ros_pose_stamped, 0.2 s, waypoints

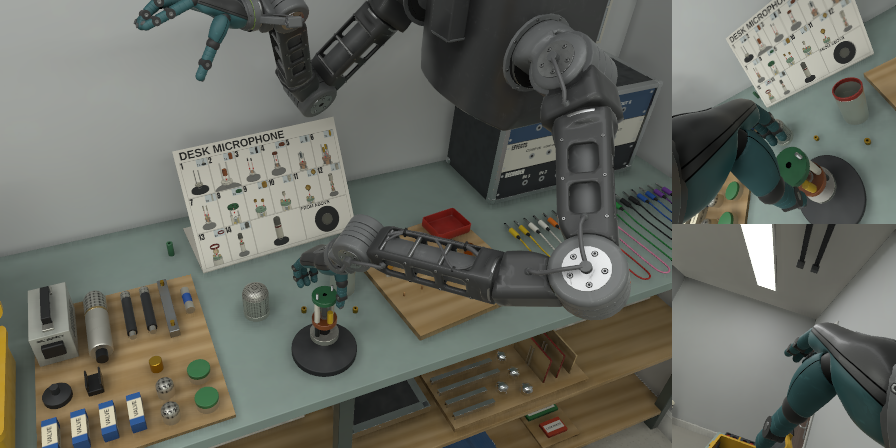R 583 -62 629, 76 30 -57, 61 -7 79, 96, tips 15 -12 123, 21 106 124, 4 106 125, -13 107 122. L 394 116 180, 0 0 -100, -28 96 0, 71, tips 15 -4 125, 21 -89 125, 4 -91 125, -12 -91 122. Base. Camera 734 885 1009, -33 -71 -62, -91 41 2
right_pose: {position: {x: 0.5826, y: -0.0623, z: 0.6292}, orientation: {x: 0.600, y: 0.652, z: 0.418, w: 0.201}}
right_gripper: {position: 0.0960}
right_thumb: {thumb_x: 0.0150, thumb_y: -0.0121, thumb_z: 0.1231}
right_index: {index_x: 0.0211, index_y: 0.1057, index_z: 0.1242}
right_middle: {middle_x: 0.0040, middle_y: 0.1063, middle_z: 0.1253}
right_ring: {ring_x: -0.0125, ring_y: 0.1067, ring_z: 0.1216}
left_pose: {position: {x: 0.3937, y: 0.1162, z: 0.1802}, orientation: {x: -0.141, y: 0.990, z: 0.001, w: 0.002}}
left_gripper: {position: 0.0711}
left_thumb: {thumb_x: 0.0152, thumb_y: -0.0038, thumb_z: 0.1246}
left_index: {index_x: 0.0207, index_y: -0.0891, index_z: 0.1255}
left_middle: {middle_x: 0.0039, middle_y: -0.0908, middle_z: 0.1253}
left_ring: {ring_x: -0.0121, ring_y: -0.0911, ring_z: 0.1217}
base: {forward: 0.0000, left: 0.0000, turn_left: 0.000}

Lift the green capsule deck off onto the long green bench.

right_pose: {position: {x: 0.5826, y: -0.0623, z: 0.6293}, orientation: {x: 0.599, y: 0.652, z: 0.418, w: 0.201}}
right_thumb: {thumb_x: 0.0149, thumb_y: -0.0120, thumb_z: 0.1231}
left_pose: {position: {x: 0.3944, y: 0.1162, z: 0.1723}, orientation: {x: -0.141, y: 0.990, z: 0.001, w: 0.003}}
left_gripper: {position: 0.0694}
left_thumb: {thumb_x: 0.0152, thumb_y: -0.0081, thumb_z: 0.1247}
left_index: {index_x: 0.0208, index_y: -0.0888, index_z: 0.1255}
left_middle: {middle_x: 0.0039, middle_y: -0.0918, middle_z: 0.1253}
left_ring: {ring_x: -0.0121, ring_y: -0.0896, ring_z: 0.1217}
base: {forward: -0.0001, left: 0.0000, turn_left: 0.000}
